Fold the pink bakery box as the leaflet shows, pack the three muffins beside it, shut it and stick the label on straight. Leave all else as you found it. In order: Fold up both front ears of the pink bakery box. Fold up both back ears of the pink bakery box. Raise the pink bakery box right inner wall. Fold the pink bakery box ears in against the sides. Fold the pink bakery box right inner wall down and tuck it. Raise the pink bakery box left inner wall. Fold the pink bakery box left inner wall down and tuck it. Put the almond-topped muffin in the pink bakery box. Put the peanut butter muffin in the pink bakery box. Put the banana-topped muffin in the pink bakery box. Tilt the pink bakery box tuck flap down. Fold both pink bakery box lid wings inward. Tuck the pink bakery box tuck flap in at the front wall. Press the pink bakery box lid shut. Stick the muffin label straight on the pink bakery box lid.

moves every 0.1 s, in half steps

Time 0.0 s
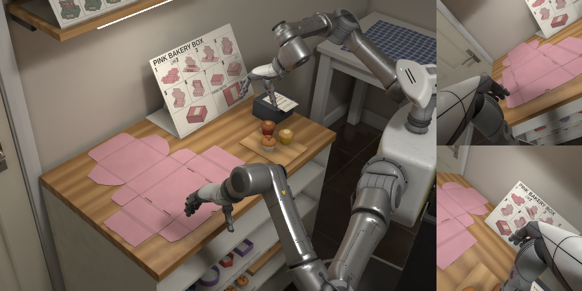C538 R544746623500600500416500555104t509490633i525612635m507613635r489613631e618704679 L506762502500600500584500445104t509510633i525388635m506387635r489387631e575762433

R503498500 L503498500
R503494500 L503494500
R504486501e498490499 L503486500e499486502
R504476501e497478500 L503474503e500474500
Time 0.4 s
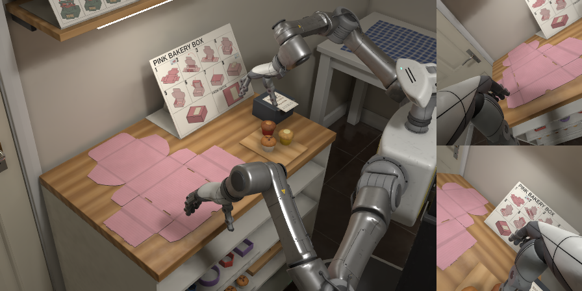C538 R544745623500600500416500555104t509490633i525612635m507613635r489613631e618703679 L506761502500600500584500445104t509510633i525388635m506387635r489387631e575761433

R504464501e497466500 L504462501e500462500
R503454500e497460497 L504454501e499456502
R502446501e498454496 L503446500e496450502
R502448501e500454497 L503446500e496450502
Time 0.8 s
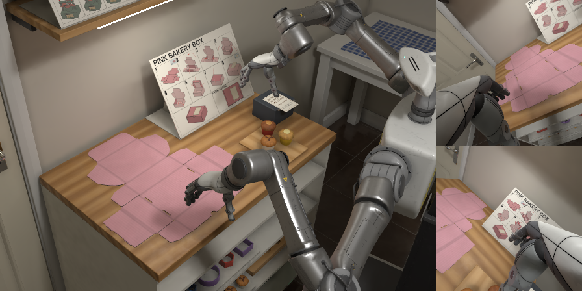C538 R544735623500600500416500555104t509490633i525612635m507613635r489613631e619694678 L506752502500600500584500445104t509510633i525388635m506387635r489387631e575751433

R504454501e498460499 L503452500e497456500
R504458501e498462499 L503456500e499458502
R503460500e496464499 L503460503e500460500
R503460500e496462499 L504460501e500460500
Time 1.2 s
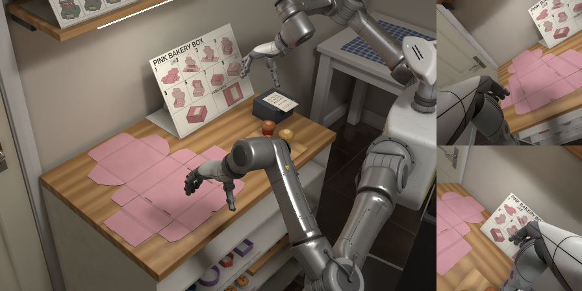C538 R544726623500600500416500555104t509490633i525612635m507613635r489613631e619685678 L506742502500600500584500445104t509510633i525388635m506387635r489387631e574742433

R504458501e498460499 L503456500e500458500
R504456501e498460499 L503456500e499458502
R504456501e497460497 L504456501e499456502
R502458501e497460497 L504456501e500456500
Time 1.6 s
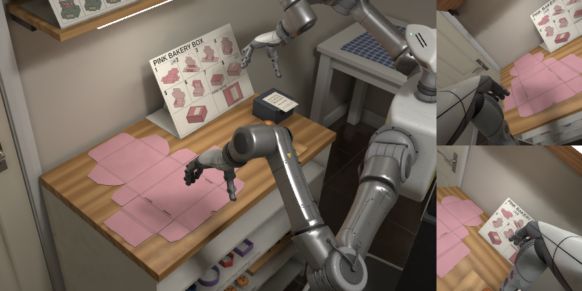C538 R544716623500600500416500555104t509490633i525612635m507613635r489613631e619676678 L506732502500600500584500445104t509510633i525388635m506387635r489387631e574733433

R502460501e497462497 L503458500e500458500
R503458500e497462497 L502458501e499460502
R504458501e496464499 L502458501e499460502
R504456501e497462500 L504456501e500458500
